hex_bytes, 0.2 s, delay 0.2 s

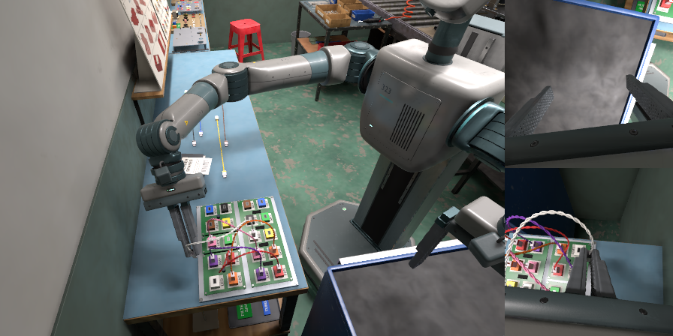R -141 578 329, 22 83 -52, -97 16 -16, 8. L 308 446 170, 0 100 0, -47 0 88, 128. Base. Camera 1509, -1 70 72, 100 1 0

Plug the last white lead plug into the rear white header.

7B67DB8C68068157F1FFF800800800800800800000800800800
